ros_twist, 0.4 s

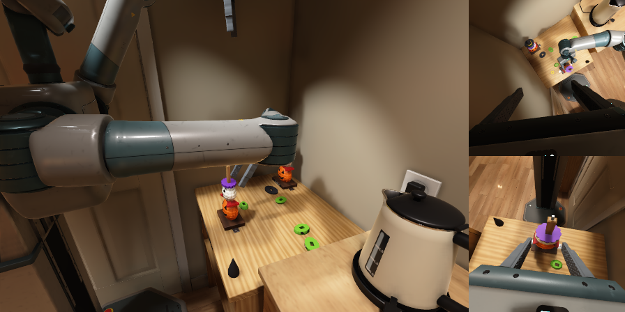R 543 6 184, -53 3 -84, 6 100 0, 79. L 612 180 713, 6 -3 -100, -48 -88 0, 128. Base. Camera 253 -659 577, 36 85 -38, 92 -40 -3

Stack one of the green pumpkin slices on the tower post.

right_twist: {linear: {x: 0.225, y: 0.009, z: -0.104}, angular: {x: 0.04, y: -0.65, z: 0.40}}
right_gripper: {position: 0.058}
left_twist: {linear: {x: 0.000, y: 0.000, z: 0.000}, angular: {x: 0.00, y: 0.00, z: 0.00}}
left_gripper: {position: 0.128}
cmd_vel: {linear: {x: 0.000, y: 0.000}, angular: {z: 0.000}}
